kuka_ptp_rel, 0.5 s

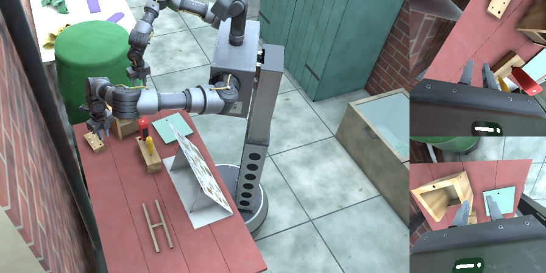R joints 108 3 -120 96 -59 15 -129, 507 -52 237, 0 0 -100, -75 -66 0, 40. L joints 108 32 -123 89 -67 16 -66, 577 310 245, 0 0 -100, -51 -86 0, 22. Torso joints 837. Base. Camera 9 1387 1576, 7 -65 -75, -99 -15 4

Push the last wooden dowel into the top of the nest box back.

R: PTP_REL {A1 0.11, A2 -0.23, A3 0.11, A4 0.24, A5 -0.19, A6 -0.08, A7 0.41}
L: PTP_REL {A1 -0.03, A2 0.36, A3 0.05, A4 0.24, A5 0.15, A6 -0.13, A7 -0.08}
SET_base({forward 0.1, left 0.0, turn_left -12.09})
